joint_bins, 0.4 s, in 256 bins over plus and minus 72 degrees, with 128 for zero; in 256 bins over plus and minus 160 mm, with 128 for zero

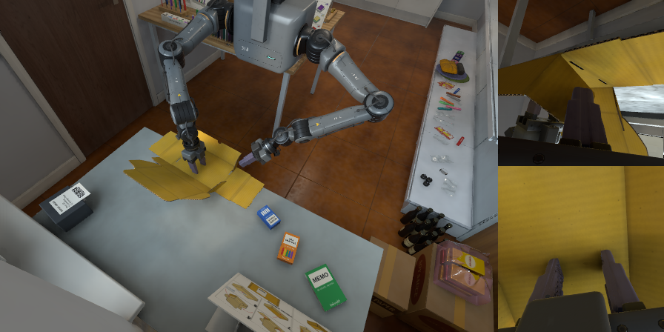R joints 82 6 -99 58 -70 3 54, 573 -7 787, 0 15 -99, 100 -2 0, 46. L joints 60 68 -92 121 -15 -18 71, 484 165 834, 55 -55 -62, 72 69 2, 0. Torso joints 346. Base. Camera 1094 488 1705, -55 -27 -79, -50 86 6

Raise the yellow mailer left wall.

128 128 128 128 128 128 128 125 101 144 120 131 183 137 106 0 128 128 128 128
